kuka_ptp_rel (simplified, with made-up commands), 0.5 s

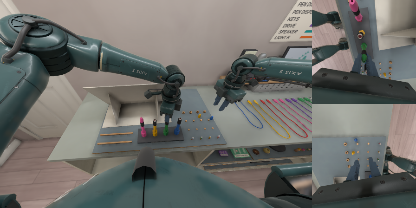R joints 114 64 -122 105 -83 78 -65, 438 -343 183, 0 0 -100, -98 -20 0, 28. L joints 108 -3 -113 88 -70 68 -29, 395 -82 171, 0 0 -100, 92 -39 0, 16. Torso joints 406. Base. Head -4 46. Camera 110 -6 556, 70 -5 -71, -8 -100 0

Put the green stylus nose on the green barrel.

R: PTP_REL {A1 -0.04, A2 0.05, A3 -0.02, A4 0.04, A5 -0.05, A6 -0.05, A7 0.00}
L: PTP_REL {A1 -3.78, A2 1.33, A3 3.96, A4 -0.04, A5 -4.53, A6 3.72, A7 -53.32}
L: GRIP(13.4)
